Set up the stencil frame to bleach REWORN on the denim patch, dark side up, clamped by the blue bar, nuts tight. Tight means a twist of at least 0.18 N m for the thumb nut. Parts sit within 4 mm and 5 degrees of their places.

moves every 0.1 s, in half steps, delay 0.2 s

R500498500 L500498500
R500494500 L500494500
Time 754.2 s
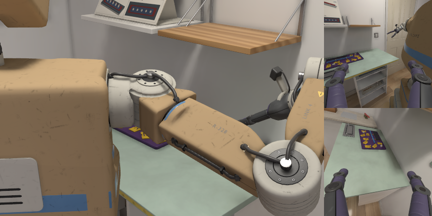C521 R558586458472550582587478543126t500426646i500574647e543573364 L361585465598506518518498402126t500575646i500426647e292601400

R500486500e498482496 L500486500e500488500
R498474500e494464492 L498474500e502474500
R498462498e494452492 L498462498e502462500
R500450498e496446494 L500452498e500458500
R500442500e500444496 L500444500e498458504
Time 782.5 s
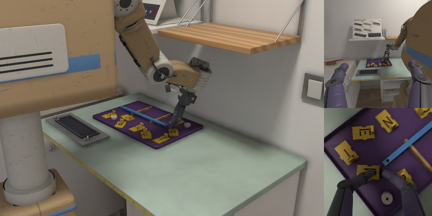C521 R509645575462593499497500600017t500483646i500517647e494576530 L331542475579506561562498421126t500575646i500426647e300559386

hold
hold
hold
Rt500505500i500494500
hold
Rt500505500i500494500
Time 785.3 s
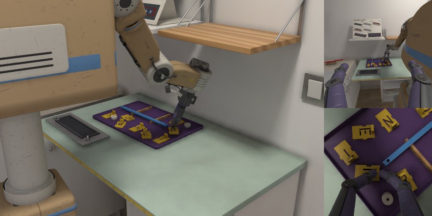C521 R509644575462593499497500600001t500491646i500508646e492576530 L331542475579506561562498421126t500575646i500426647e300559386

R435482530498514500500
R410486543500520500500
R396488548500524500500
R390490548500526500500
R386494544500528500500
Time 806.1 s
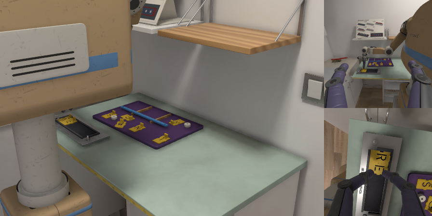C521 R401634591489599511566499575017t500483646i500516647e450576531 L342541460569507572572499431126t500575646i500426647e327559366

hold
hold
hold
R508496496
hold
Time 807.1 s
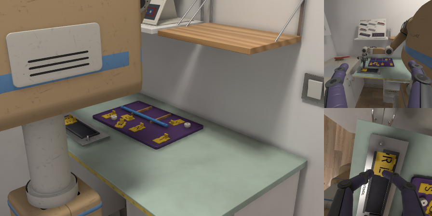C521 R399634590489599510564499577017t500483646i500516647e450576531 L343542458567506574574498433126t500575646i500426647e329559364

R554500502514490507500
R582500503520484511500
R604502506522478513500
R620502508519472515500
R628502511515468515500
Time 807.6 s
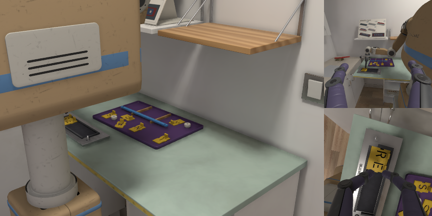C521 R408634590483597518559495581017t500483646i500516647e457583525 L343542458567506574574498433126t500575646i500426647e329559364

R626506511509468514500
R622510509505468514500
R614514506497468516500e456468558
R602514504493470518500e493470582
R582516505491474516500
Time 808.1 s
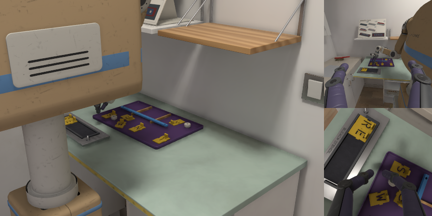C521 R440635593464591522536491593017t500483646i500516647e453584515 L343542458567506574574498433126t500575646i500426647e329559364

R558516504494482510500
R532510501496490504500
R512502500
R502498498498500500500
hold
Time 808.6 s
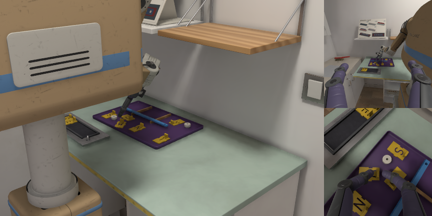C521 R458640594451587509518500598017t500483646i500516647e457580531 L344542458567506574574498433126t500575646i500426647e329559364

R500498500
R500504500
R502514500
R502522500
R500526500
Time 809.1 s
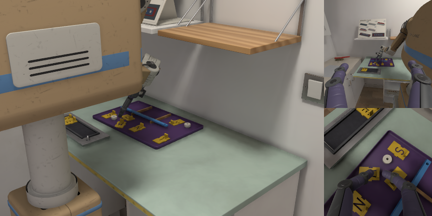C521 R457641594451587509518500598017t500483646i500516647e458580531 L343542458567506574574498433126t500575646i500426647e329559364

R500520498
R502512498
hold
hold
Rt500504500i500496500
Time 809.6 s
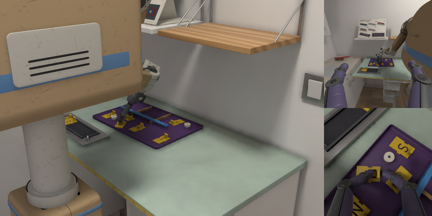C521 R457647594451587508518501598017t500483646i500516647e461581530 L344542458567506574574498433126t500575646i500426647e329559364

Rt500506500i500495500
Ri500495500
Rt500506500i500495500
Rt500505500i500495500
Rt500506500i500495500
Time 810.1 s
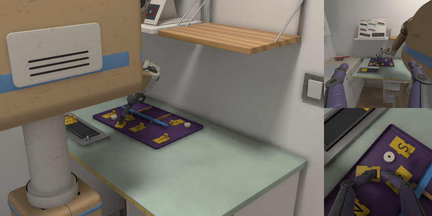C521 R457647594451587509518500598007t500489646i500512647e461581530 L344542458567506574574498433126t500575646i500426647e329559364

Rt500503498i500496498
Rt500505497i500491496
Rt500508495i500486493
hold
Rt500509496i500486494
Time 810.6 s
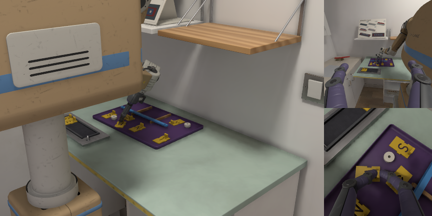C521 R457647594451587509518500598002t500492646i500510647e461581530 L344542458567506574574498433126t500575646i500426647e329559364

hold
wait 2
Re512500504
Re520500507
Re524502509
Re526502509
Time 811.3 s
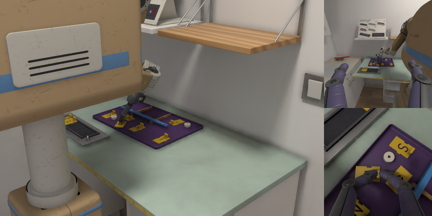C521 R457646594451587509518500598001t500492646i500509646e463581531 L343542458567506574574498433126t500575646i500426647e329559364

R504496498
R502488498
R502478500
R500472498
R490468498500504500500
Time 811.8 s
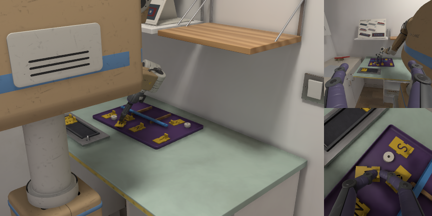C521 R457645594451587509518500598001t500492646i500509646e464581532 L344542458567506574574498433126t500575646i500426647e329559364

R474468493500512500500
R448474490500526500500
R419482485500540500500
R403488482500546500500
R401492482500548500500e510534394
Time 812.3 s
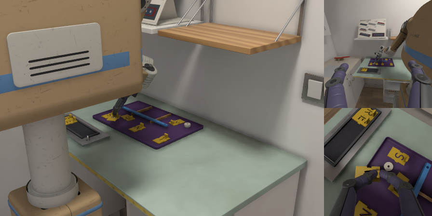C521 R447638593454587518536500593001t500492646i500509646e452581525 L344542458567506574574498433126t500575646i500426647e329559364

R399496484502548502500e550538404
R399502482502546502500
R411510481502540502500
R435520484502530502500
R462524489502520502500
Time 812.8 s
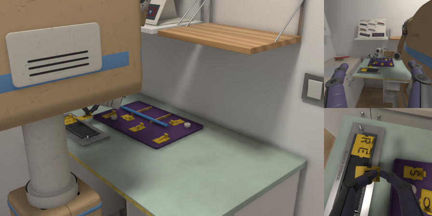C521 R423637589464587533567500574001t500492646i500509646e459588506 L344542458567506574574498433126t500575646i500426647e329559364

R486516495
R500506498
hold
hold
R500502500504502492500
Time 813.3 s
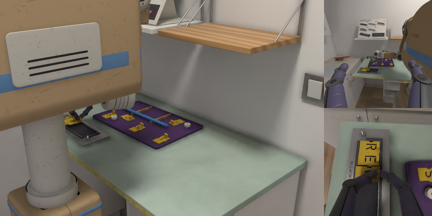C521 R415641588468587538576500565001t500492646i500509646e465589505 L343542458567506574574498433126t500575646i500426647e329559364

R498506498509502482500
R500508496509502482500
R502506496506502488500
hold
hold
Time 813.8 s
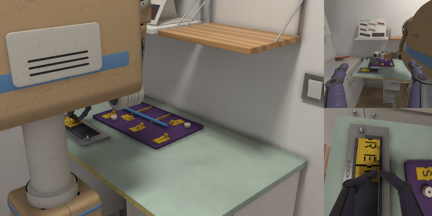C521 R415643587477587543576489564001t500492646i500509646e470589509 L343542458567506574574498433126t500575646i500426647e329559364

hold
R500498500498500502500
R498498500496500502500
R500502502492500504500
R504504502488500506500
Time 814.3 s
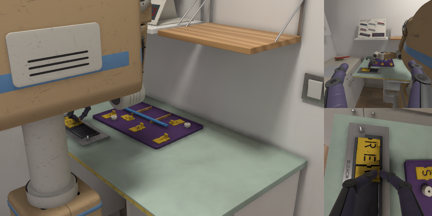C521 R414643587478588543576489563001t500492646i500509646e471589510 L343542458567506574574498433126t500575646i500426647e329559364

R506504502488500506500
R504502502490500504500
R502500504494502502500
R500498504
R500496504
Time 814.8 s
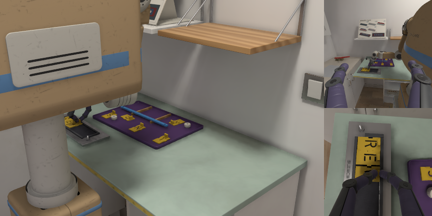C521 R414644588475590535577497564001t500492646i500509646e466589510 L343542458567506574574498433126t500575646i500426647e329559364

R500496504
hold
hold
R502498500
hold
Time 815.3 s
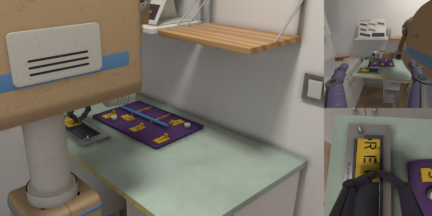C521 R414644589475590534577497563001t500492646i500509646e465588511 L343542458567506574574498433126t500575646i500426647e329559364

Rt500506498i500489496
Rt500502499i500496498
Rt500499500i500501500
Rt500497500i500503500
Rt500496500i500505500
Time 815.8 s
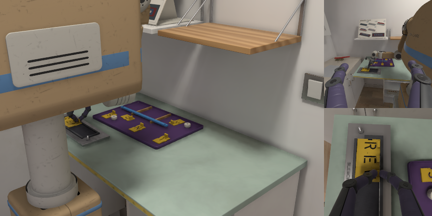C521 R414644589475590534577497563002t500491646i500510647e465588511 L343542458567506574574498433126t500575646i500426647e329559364

hold
Rt500497500i500502500
hold
hold
Rt500499500
hold
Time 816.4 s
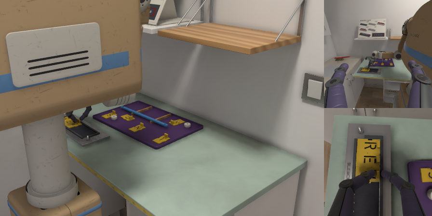C521 R414644589475590535577497563013t500485646i500514647e465588511 L343542458567506574574498433126t500575646i500426647e329559364

hold
R504492498
R504484498
R502476500
R504470502500502502500t500498500i500502500
R518474505500512504500
R536480505500528504500
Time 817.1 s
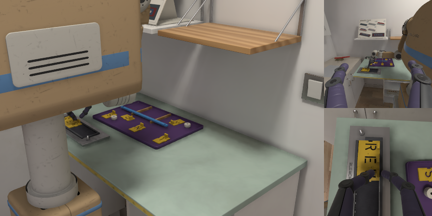C521 R414640589474590535578498563014t500485646i500515647e465588511 L343542458567506574574498433126t500575646i500426647e329559364

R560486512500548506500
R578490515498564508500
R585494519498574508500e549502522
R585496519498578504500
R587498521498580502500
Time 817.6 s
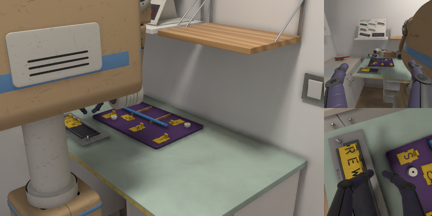C521 R429637592487590543597504522017t500483646i500516647e473589511 L343542458567506574574498433126t500575646i500426647e329559364

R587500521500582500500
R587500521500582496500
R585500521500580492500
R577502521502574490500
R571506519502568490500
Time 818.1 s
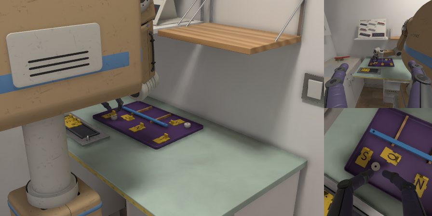C521 R450637597515590542591504458017t500483646i500516647e482586523 L343542458567506574574498433126t500575646i500426647e329559364

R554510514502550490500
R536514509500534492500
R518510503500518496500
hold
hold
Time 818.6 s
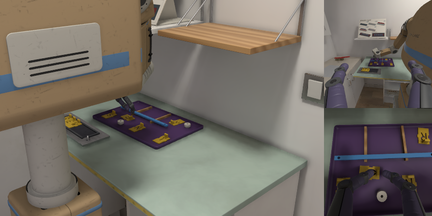C521 R465640601539587531562500421017t500483646i500516647e478581535 L343542458567506574574498433126t500575646i500426647e329559364

hold
R502506500
R502516500
R502524498
R502526498
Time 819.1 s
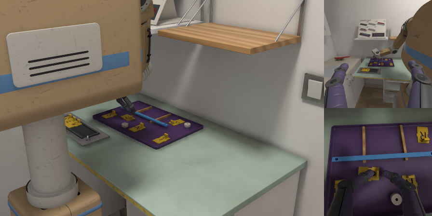C521 R465641601539587531561500421017t500483646i500516647e476581535 L344542458567506574574498433126t500575646i500426647e329559364

R502520500
R502510500
R502502498
R502500498
hold
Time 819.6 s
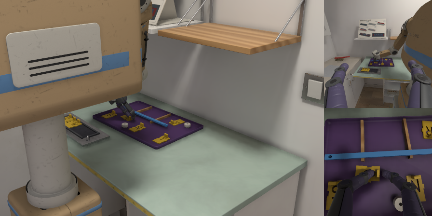C521 R465646601539587530561500421017t500483646i500516647e472582532 L343542458567506574574498433126t500575646i500426647e329559364

Rt500506500i500495500
hold
Rt500506500i500494500
Rt500506500i500494500
Rt500505500i500494500
Rt500501499i500498499
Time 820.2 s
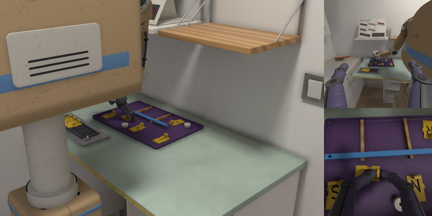C521 R465647601539587531561500421007t500489646i500512647e472582532 L343542458567506574574498433126t500575646i500426647e329559364

Rt500504498i500493497
Rt500507496i500489494
Rt500509496i500487494
hold
Rt500509496i500487494
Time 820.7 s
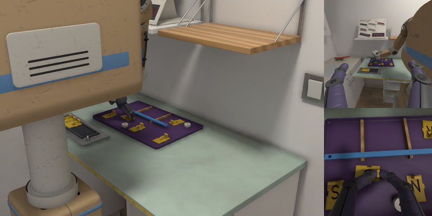C521 R465647601539587531561500421001t500491646i500509646e472582532 L343542458567506574574498433126t500575646i500426647e329559364

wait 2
R502492500
R502484500
R502476500
R500470500500498500500e521492517
R488468502500486500500
R474472503500472500500
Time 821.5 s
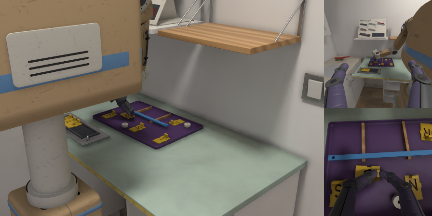C521 R464642601539587531562500421001t500491646i500509646e475581534 L343542458567506574574498433126t500575646i500426647e329559364

R452480502500454500500
R434486500498436500500
R424488493500426500500
R424490485500420502500
R425494473500418502500
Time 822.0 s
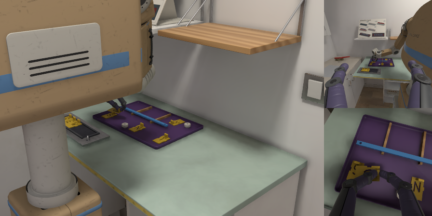C521 R450638602522587545590499457001t500491646i500509646e479584530 L343542458567506574574498433126t500575646i500426647e329559364

R429496465502416502500
R434500454502416502500e495524414
R440502446502418502500e485518413
R446504440500422502500
R454508440500432502500
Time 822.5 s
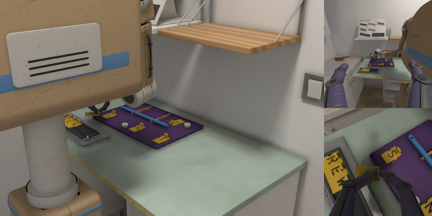C521 R431637593489587548597499523001t500491646i500509646e480589515 L343542458567506574574498433126t500575646i500426647e329559364

R468516453500450502500
R483520467500468502500
R493514482500484502500
hold
R502500500498500502500
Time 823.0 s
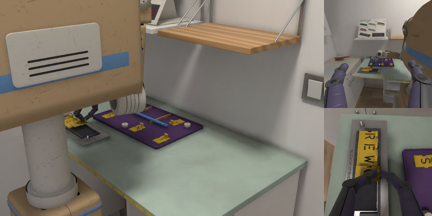C521 R421641581468587539576499565001t500491646i500509646e473591499 L343542458567506574574498433126t500575646i500426647e329559364

hold
hold
R500500502504500490500
R498504500507502482500
R500506498507502484500
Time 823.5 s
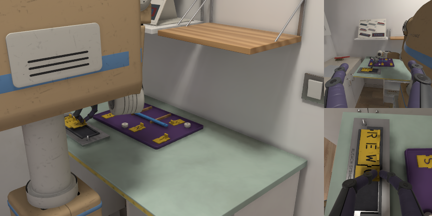C521 R421641581468587538576500565001t500491646i500509646e472590499 L343542458567506574574498433126t500575646i500426647e329559364

R500504498504502490500
hold
R502500498500500498500
hold
hold
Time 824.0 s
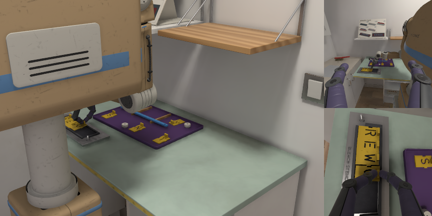C521 R421643581478588542576489564001t500491646i500509646e480590506 L343542458567506574574498433126t500575646i500426647e329559364

R500498498498500502500
R500498498496500502500
R502500502492500504500
R504504504486500505500
R504504504486502505500
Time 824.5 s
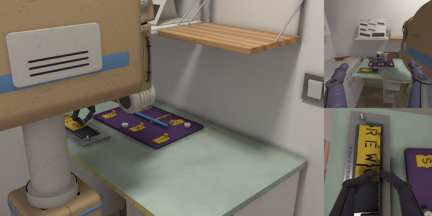C521 R420643581477589540576491564001t500491646i500509646e479590506 L343542458567506574574498433126t500575646i500426647e329559364

R504502502490502504500
R502500502
R500498504
R500498504
R500498504
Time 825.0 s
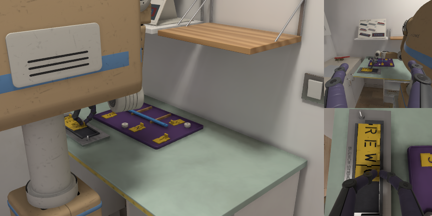C521 R420644581475591532577499564001t500491646i500509646e471590504 L343542458567506574574498433126t500575646i500426647e329559364

hold
hold
hold
Rt500504498i500494497
Rt500501500i500499500
Rt500498500i500502500
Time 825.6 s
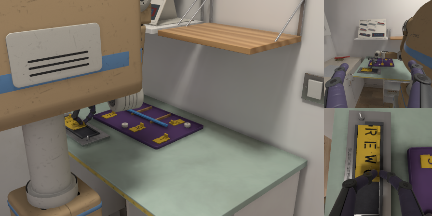C521 R420644582475591533577498564001t500491646i500509646e471590505 L343542458567506574574498433126t500575646i500426647e329559364

Rt500496500i500504500
Rt500496500
Rt500497500
Rt500498500
Ri500501500
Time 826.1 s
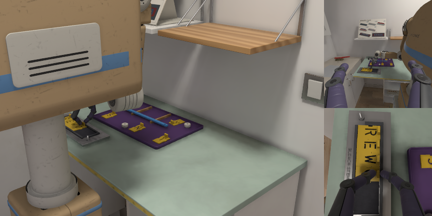C521 R420644582475591533577498564011t500486646i500513647e471590505 L343542458567506574574498433126t500575646i500426647e329559364

Rt500499500
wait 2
R502490500
R502484500
R502476500
R506472500t500498500i500502500
R520474507502500498500
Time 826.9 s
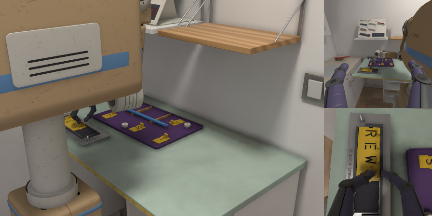C521 R420642582475591533577498564012t500485646i500514647e471590505 L343542458567506574574498433126t500575646i500426647e329559364

R539480515506502494500t500498500i500502500
R567488527512506492500
R589492533514508491500
R603494534512510490500
R609494532510510490500e536500493
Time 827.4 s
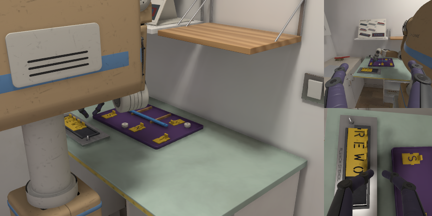C521 R432637587481590540579490561017t500483646i500516647e477590505 L343542458567506574574498433126t500575646i500426647e329559364

R611496526506508492500e518500489
R617496522502506492500e496500488
R613496516498506496500e472500497
R616496510494504496500
R620498502488504498500
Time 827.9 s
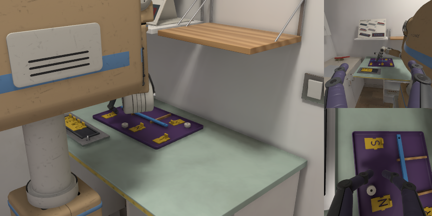C521 R462636594489589545582482555017t500483646i500516647e478591502 L344542458567506574574498433126t500575646i500426647e329559364

R620500496484502497500
R620502490480502499500
R617500486478500501500
R607500484476498501500
R595502483476498501500
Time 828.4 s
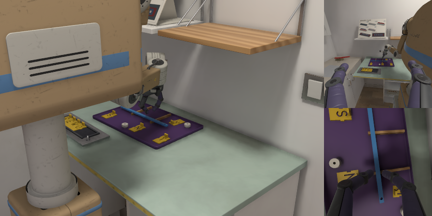C521 R489637593490594534582489555017t500483646i500516647e468589512 L343542458567506574574498433126t500575646i500426647e329559364

R573508487480500501500
R548512488484500501500
R524508493
hold
hold
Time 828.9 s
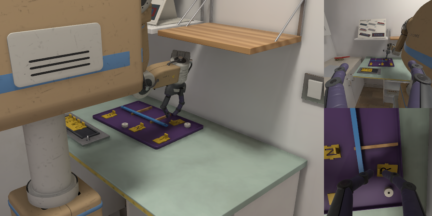C521 R508640589487598517582500558017t500483646i500516647e478585526 L344542458567506574574498433126t500575646i500426647e329559364

hold
R502506498
R502516498
R500522498
R500524498
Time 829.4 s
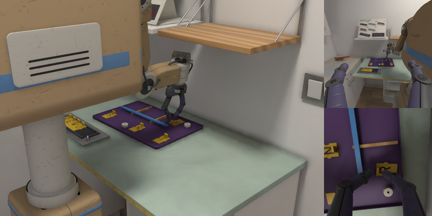C521 R508642589488598517582500558017t500483646i500516647e480586525 L344542458567506574574498433126t500575646i500426647e329559364

R500520498
R502510498
hold
R502500498
Rt500505500i500495500
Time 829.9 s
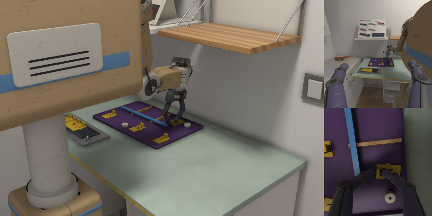C521 R508646589488598517582500558017t500483646i500516647e482586523 L344542458567506574574498433126t500575646i500426647e329559364

hold
Rt500505500i500495500
Rt500505500i500495500
Rt500505500i500495500
Rt500505500i500495500
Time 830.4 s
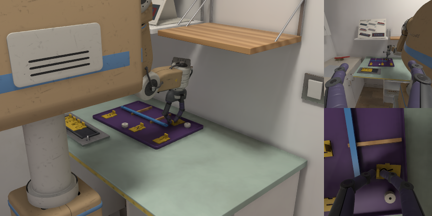C521 R508647589488598517582500558007t500488646i500512647e482586523 L344542458567506574574498433126t500575646i500426647e329559364

Rt500502499i500496499
Rt500505497i500492496
Rt500508495i500487493
Rt500509495i500487493
Rt500509496i500487494
hold
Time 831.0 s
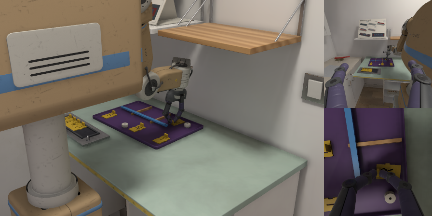C521 R508647589488598517582500558002t500491646i500509647e482586523 L344542458567506574574498433126t500575646i500426647e329559364

hold
R500492500
R500484500
R502476498
R500470498500498500500
R488470502500486500500
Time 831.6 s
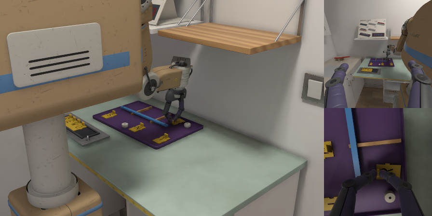C521 R508645589488598517582500558001t500491646i500509646e481586524 L344542458567506574574498433126t500575646i500426647e329559364

R474476505500470500500
R456482508500450500500
R442488512498434500500
R432490511498422502500
R428492509500416502500
